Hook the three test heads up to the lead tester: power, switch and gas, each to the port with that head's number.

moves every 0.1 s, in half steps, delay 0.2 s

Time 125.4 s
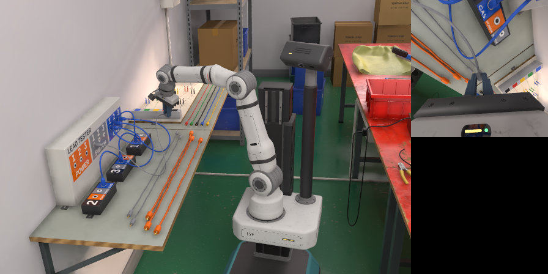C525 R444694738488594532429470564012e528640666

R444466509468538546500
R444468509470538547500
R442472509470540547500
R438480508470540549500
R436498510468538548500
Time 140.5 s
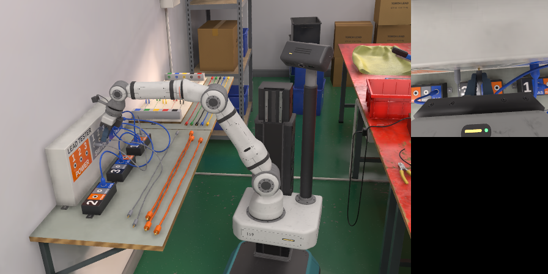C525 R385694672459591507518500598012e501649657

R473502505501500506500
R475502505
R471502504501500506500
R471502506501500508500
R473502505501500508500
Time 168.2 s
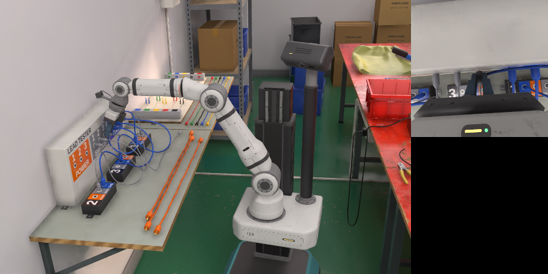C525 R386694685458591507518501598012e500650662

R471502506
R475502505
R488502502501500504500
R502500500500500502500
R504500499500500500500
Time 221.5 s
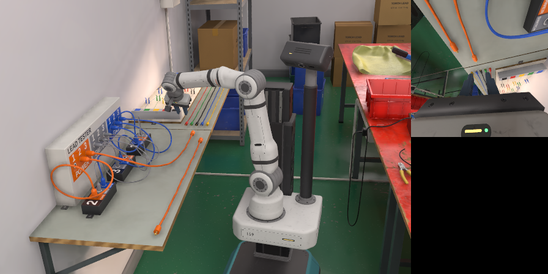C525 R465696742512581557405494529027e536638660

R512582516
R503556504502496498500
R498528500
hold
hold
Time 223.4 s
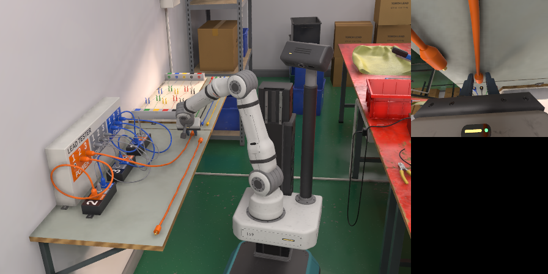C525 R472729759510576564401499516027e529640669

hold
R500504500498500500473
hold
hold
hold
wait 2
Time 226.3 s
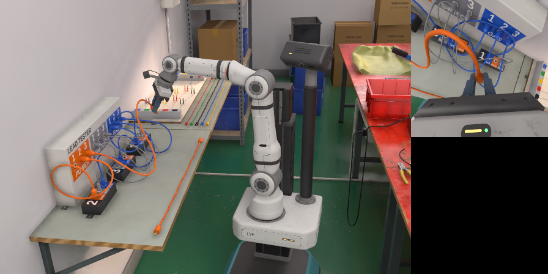C525 R432673699452587514477472593017e544637654

R408570460473532539500
R437604476476528533500
R461622489481522526500
R469624490490514515500
R470604486
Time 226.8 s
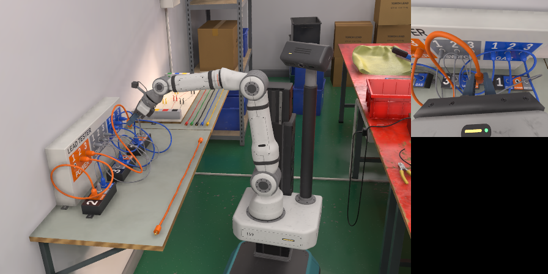C525 R408686688428569512512495599017e539637655

R470572482498502502500
R478540485
R489516493
hold
hold
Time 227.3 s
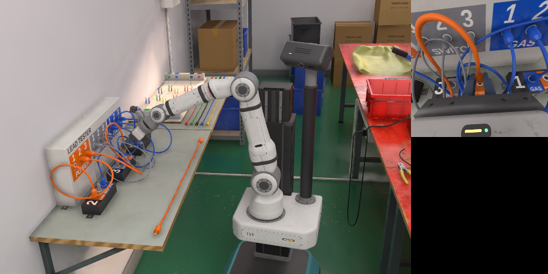C525 R400708685425564514519501598017e530639656

hold
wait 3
R500512500
R500522500502500500500
R500526500
R500518500
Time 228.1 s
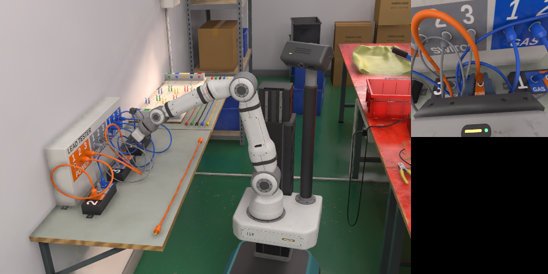C525 R400710685425564514519501598017e529639657

R500516500
R498514500
R498512498
R500512498500500498500
R500520500
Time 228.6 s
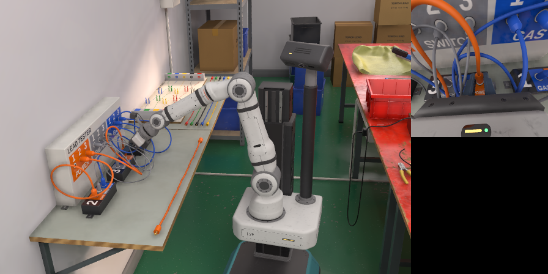C525 R400714685425564514519500598017e527639657

R500530500499498496500
R498536500499498494500
R498540500499500492500
R498546500
R498546500497500492500
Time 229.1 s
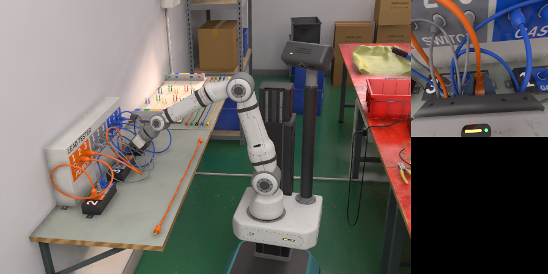C525 R400716685424564514518500598017e526639657

hold
R498540500
R500518500499500492500
R500496500501500496500
R500492500500500498500
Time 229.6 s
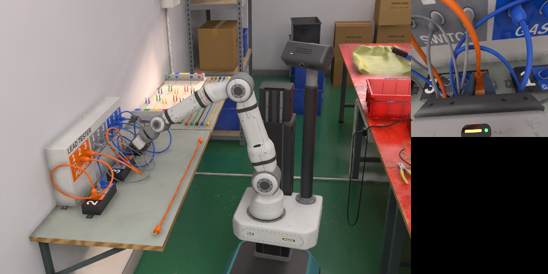C525 R400717685424564514519501598017e525640657

hold
hold
R500500500500500500500
hold
hold
hold
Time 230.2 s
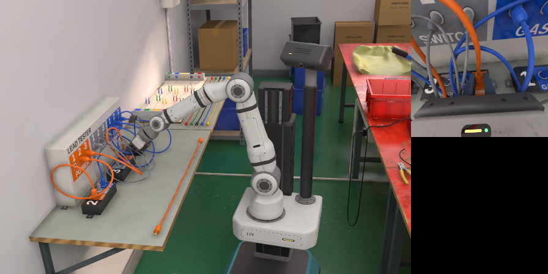C525 R400717685425565514519500598017e525640657

hold
hold
hold
hold
R500500500500500500510
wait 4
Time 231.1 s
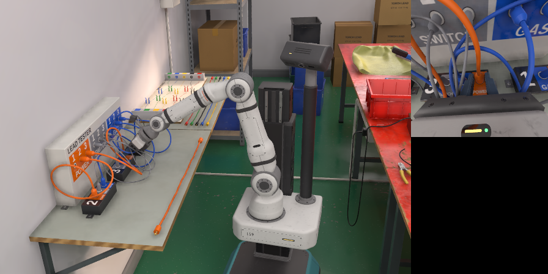C525 R400717685425565514519500598027e525640657

R512488498
R529468494
R549442482502496500500
R561426465502492500500
R561412445502486496500
R554406428503476492500
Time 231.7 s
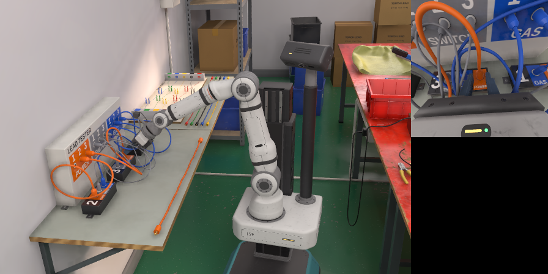C525 R405711683425565514518500598027e533638656

R542410411505468491500
R538420396505462491500
R535438384507458489500
R536456376508454487500
R537478370508450487500
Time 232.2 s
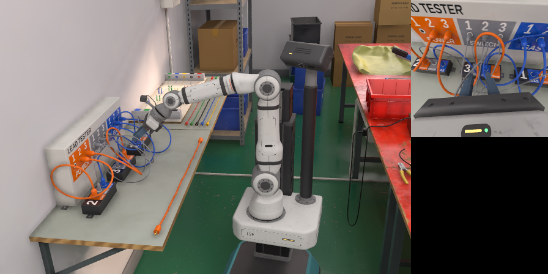C525 R418689664427568500496496600027e552636651

R539494368508448487500
R539504366508446487500
R539508366508446485500
R539510366508446485500
R539512366508446485500
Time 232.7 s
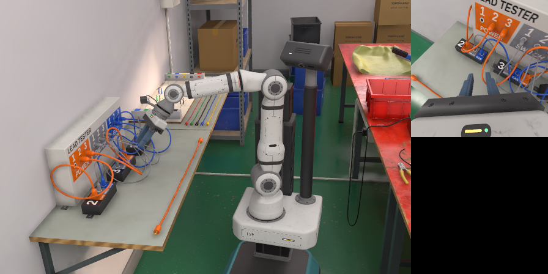C525 R428683631440577477454491589027e556637652

R541516366508446485500
R539520366508448487500
R539526368508452487500
R539534370508454487500
R536550376505458489500
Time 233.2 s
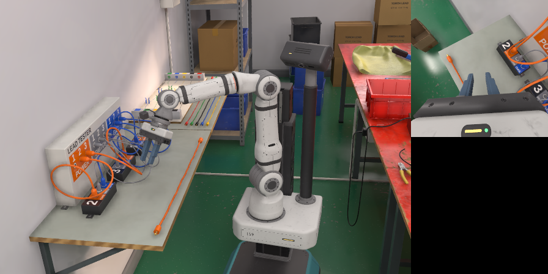C525 R439687598465585461419493558027e547636651

R533568385505462491500
R528588409505468491500
R518602438503474492500
R508596469501484496500
R504574488
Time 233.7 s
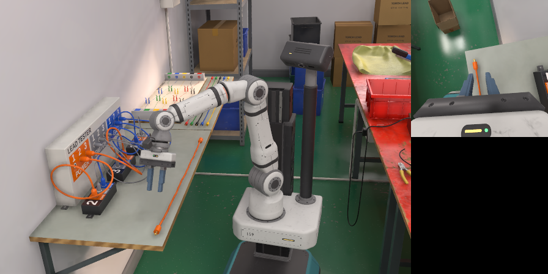C525 R448700569487590459404498527027e534638642

R500544498
R500520500
hold
hold
hold
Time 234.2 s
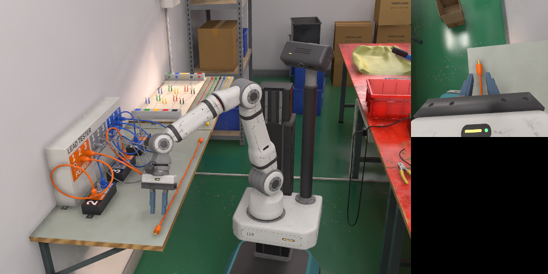C525 R449717565491591458402500520027e529639638

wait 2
R498512488500498498500
R495528475
R492550471
R495558477500498500500
R498552488
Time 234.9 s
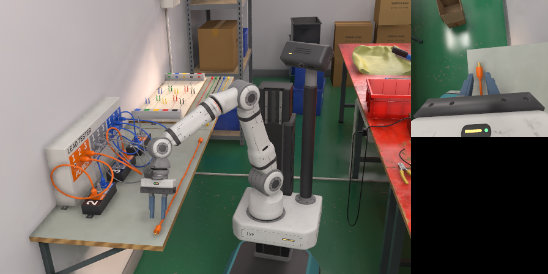C525 R448720561492591458402501519027e527640636

R501538496
R502520500
hold
hold
hold
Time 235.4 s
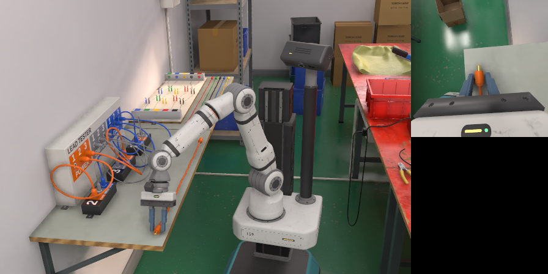C525 R448730559492590458402500518027e523642633

hold
R500506500500500500473
hold
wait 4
R498504500
R500500500
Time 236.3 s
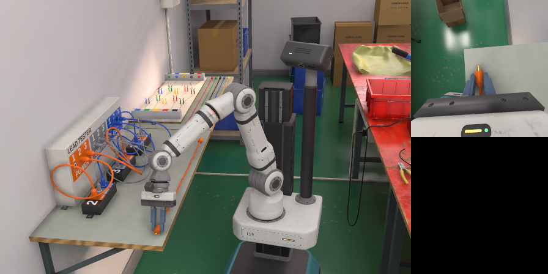C525 R448730559492590458402500518017e523642633

R500486502
R501464504
R501432508500504498500
R502404512500512498500
R502384518500524500500
R495376526500538500500
R479384538500550500500
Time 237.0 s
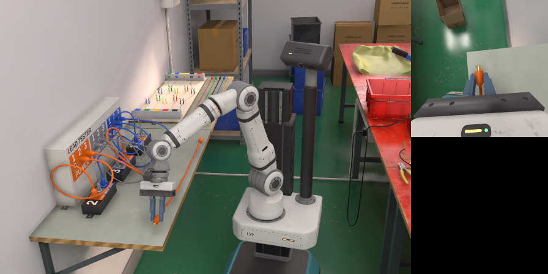C525 R448718561492591458402501522017e527640636

R459400553502558500500
R439422565502562500500
R425446569500566500500
R416468572500570502500
R412480573502570502500
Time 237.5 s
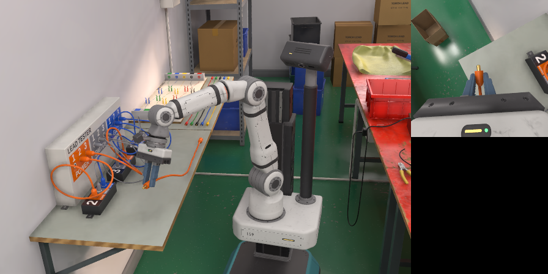C525 R441690572475591466421501561017e534638641

R410484573502570500500
R406486573500570500500
R404488572500566500500
R400488574502562502500
R396496573502556500500
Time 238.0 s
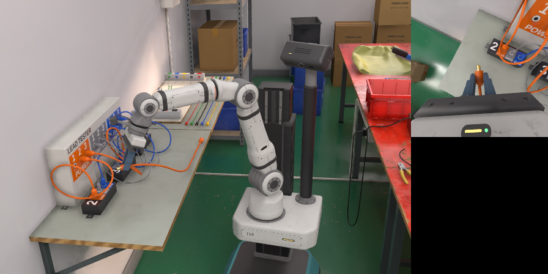C525 R419684590460591487470501595017e525640639

R394504571502548500500
R397524563500534500500
R407544551500518502500
R429554535500508502500
R451550520
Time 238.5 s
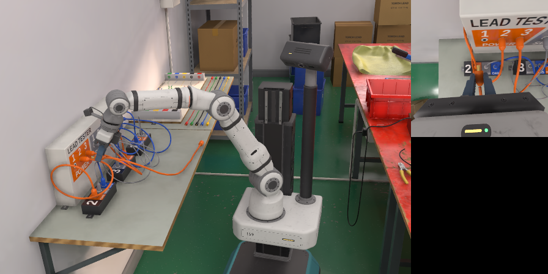C525 R392684608459591506515500599017e502650635

R473534507
hold
hold
R502498500
hold
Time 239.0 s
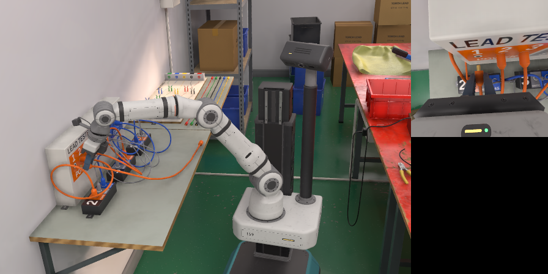C525 R381695613459591507518501598017e493655635

hold
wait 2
R492498503
R481498506
R477500505
R481500504
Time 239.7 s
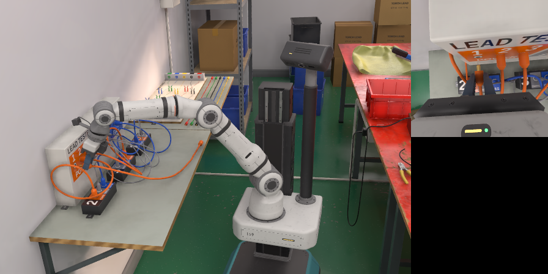C525 R380694614458591507518501598017e493656635

R486498502
R488500502
R488502502502500502500
R488500502
R486500502500500502500
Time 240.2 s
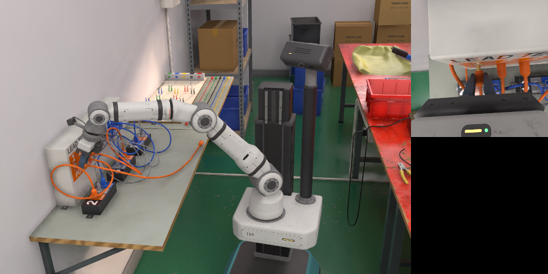C525 R376695615458591507518501598017e488659635

R479500503499500504500
R477500503
R475500505501500504500
R473500505501500506500
R475502505
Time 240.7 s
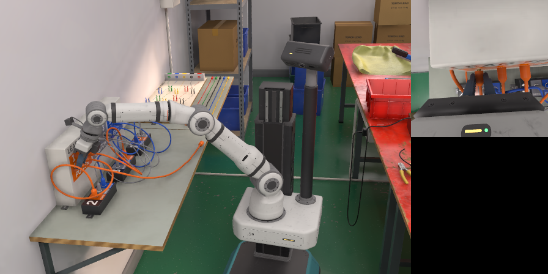C525 R373694615458590508518500598017e485662634

hold
R477502505
R492500503499500504500
R504500501500500502500
R508500499
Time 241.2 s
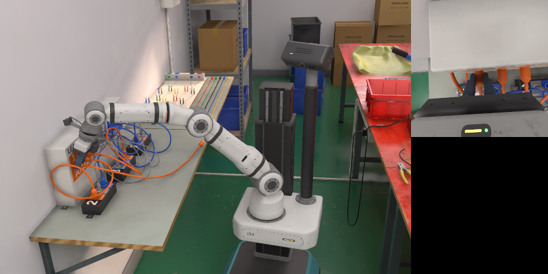C525 R372694615458591508519500598017e483663634

R508500499500500500500
hold
hold
R502498500500500500500
hold
hold
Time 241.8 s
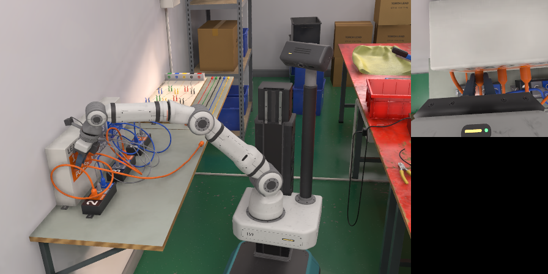C525 R373695615457590508518500598017e486661635

hold
R502498500500500500510
hold
hold
hold
R504492499
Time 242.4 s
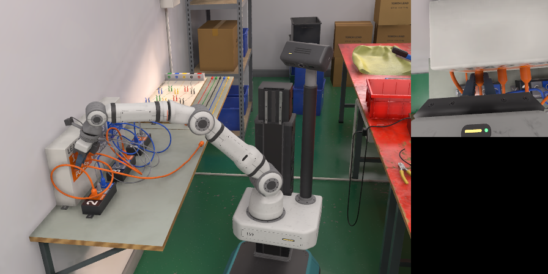C525 R373694615457590508518500598022e486661635

R516474498499500496500
R534452502
R556436517501496496500
R576436538505490493500
R588458566508484487500
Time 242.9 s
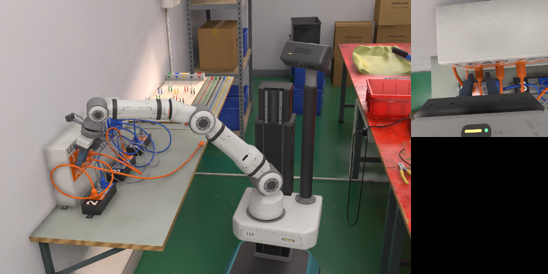C525 R376690615458591507518501598027e487660635

R592484584510480481500
R597500595513474477500
R594504597515470474500
R592508597518468472500
R592506597518466470500
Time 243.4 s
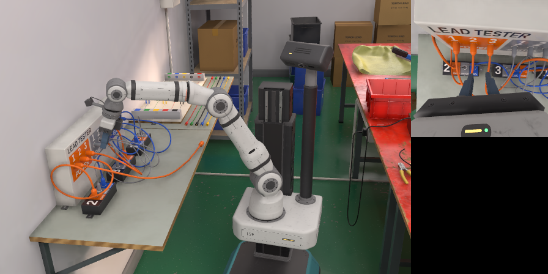C525 R398681632468594508503492600027e505647643

R594506597520464468500
R594506599520462466500
R594508597521462464500
R594508599521460464500
R592508597521460464500
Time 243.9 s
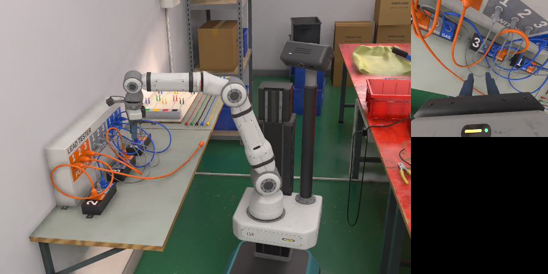C525 R422683656488598517469480593027e520641650

R592506597522460467500
R592508597522460467500
R594510599520462466500
R592514599520464466500
R590520596520464468500
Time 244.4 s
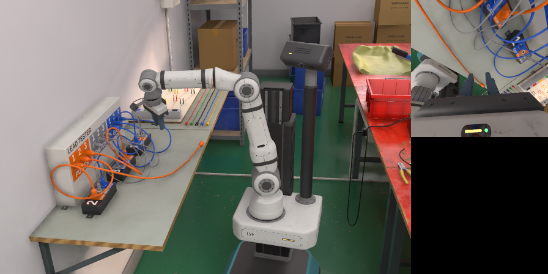C525 R446685681508594534433479572027e533638653

R591528594518466470500
R587540592517468474500
R582558587515472476500
R569574573515476480500
R548590553510480483500
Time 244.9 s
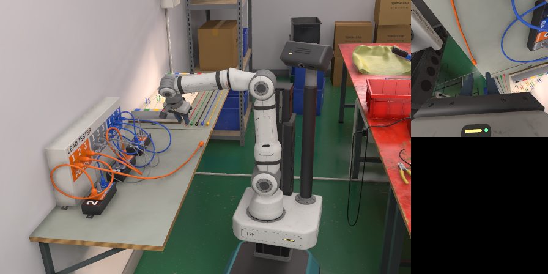C525 R467690703518585550413490548027e548636652

R526590530507486489500
R510576513
R501552504
R500526500
hold
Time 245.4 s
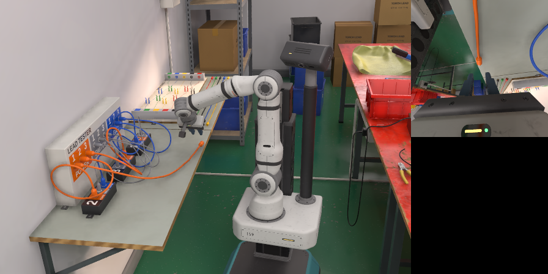C525 R480712717520577561405499531027e551636651

hold
hold
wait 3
R504512517
R510528536
R512550544500498500500
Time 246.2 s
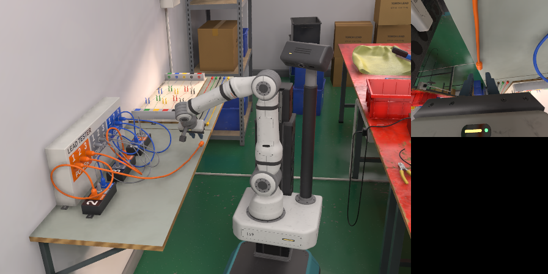C525 R480715717520577561405499532027e550636651

R511562540
R507558525
R503544510
R502522500
R500508498
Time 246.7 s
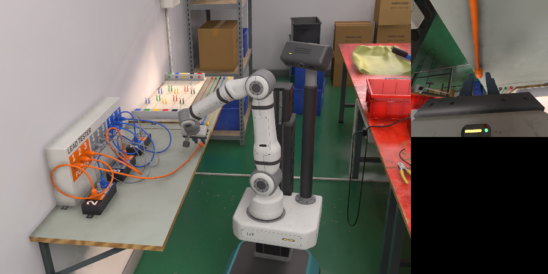C525 R483727726519577561405499531027e544637654

hold
hold
hold
R500504500498500500473
hold
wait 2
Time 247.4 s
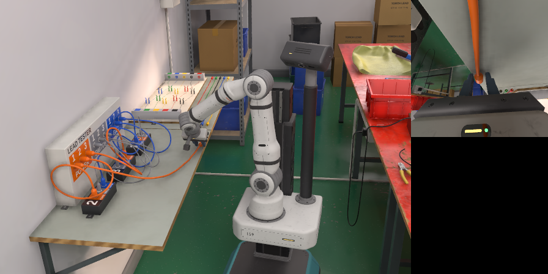C525 R483729726519576562405499531027e543637655

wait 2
R500502500
R500498500500500500500
R500484500
R498464500
R498434498498504504500
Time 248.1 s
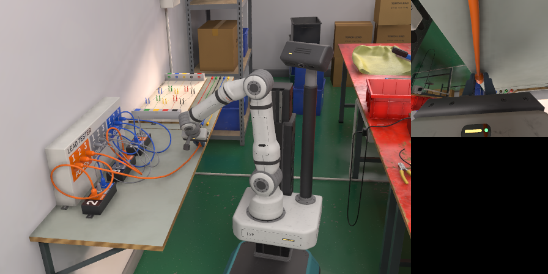C525 R483729726519576562405499531018e543637655

R496402498495510511500
R486378498487518523500
R471368502479526536500
R449374506474534545500
R431392507472538549500
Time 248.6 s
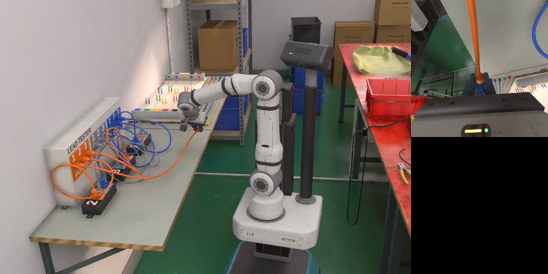C525 R481707725515582555408491539018e550636651

R414416509470538549500
R406438510470538549500
R402456512469538550500
R399470513469538550500
R401478516471538551500
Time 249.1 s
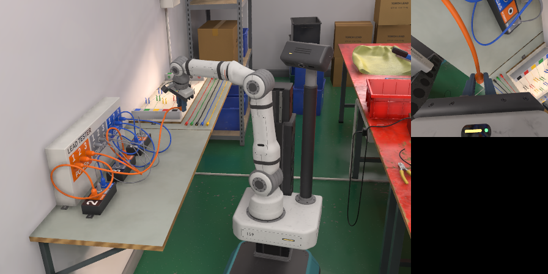C525 R461684727491595530435471571018e543637656

R403480516471538551500
R403482514471538551500
R403488514469538550500
R399502515469538552500
R397520515469540552500
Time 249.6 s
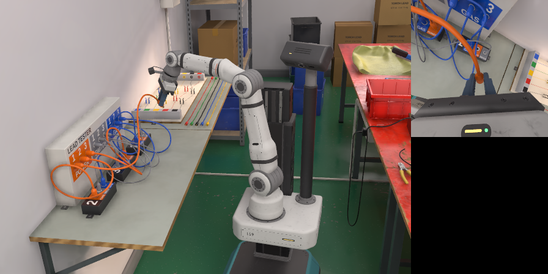C525 R436678731457589514476474593018e534639664

R412552513472538549500
R440592510474534545500
R465614508482526534500
R476618501490516519500
R473600492
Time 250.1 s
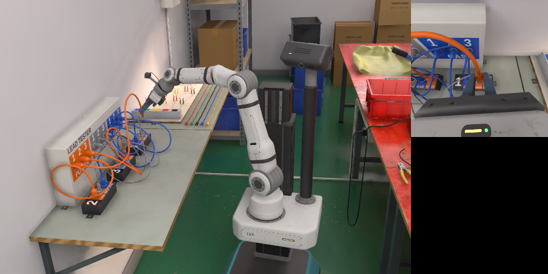C525 R415690735427568512514497599018e529640669

R471570490
R475540491
hold
R498506498
hold
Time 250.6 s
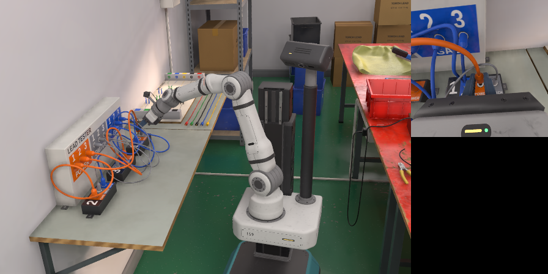C525 R408708733425564514518500598018e523642672

hold
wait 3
R500510500
R502522500498500500500
R502526500
R500520500
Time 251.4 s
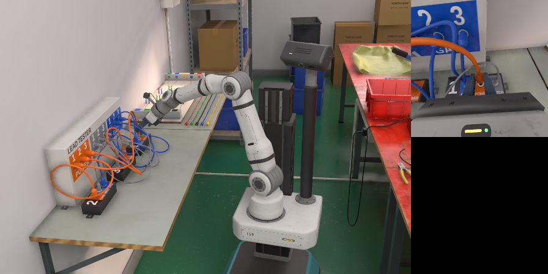C525 R409710733425565514518500598018e523642672

R500516498
R498514498
R500512500
R500512500500500498500
R500522498
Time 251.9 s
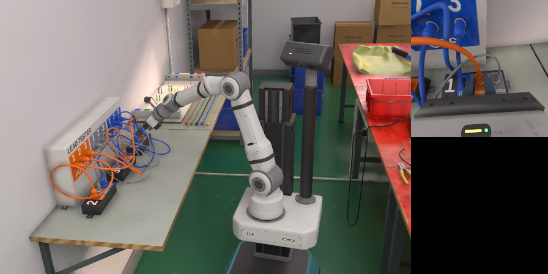C525 R409714733425564513518501598018e522643673

R500530498499500494500
R500536498
R500540498497500492500
R500546498
R498544498
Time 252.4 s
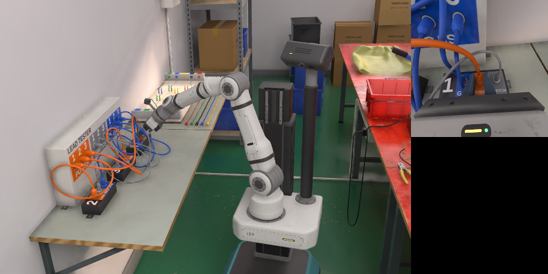C525 R409716733425564514518500598018e521643673

R498546498
R498540498
R500518498499498494500
R500496498498498498500
R500492498
